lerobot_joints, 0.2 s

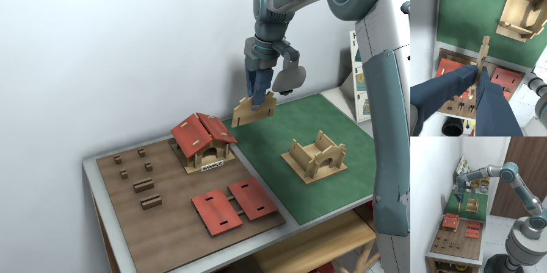R joints -1 43 80 1 56 -107, 674 13 214, 0 1 -100, -95 -31 0, 4. Torso joints 309. Base. Camera -72 282 778, 73 -13 -67, -14 -99 5
{"j1.pos": -1.0, "j2.pos": 43.3, "j3.pos": 80.5, "j4.pos": 0.5, "j5.pos": 56.3, "j6.pos": -107.4, "grip.pos": 4, "t1.pos": 309.1, "forward.pos": 0.0, "left.pos": 0.0, "turn_left.pos": 0.0}

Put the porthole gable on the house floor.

{"j1.pos": 3.9, "j2.pos": 43.5, "j3.pos": 81.2, "j4.pos": 0.1, "j5.pos": 55.3, "j6.pos": -112.0, "grip.pos": 0, "t1.pos": 309.1, "forward.pos": 0.0, "left.pos": 0.0, "turn_left.pos": 0.0}
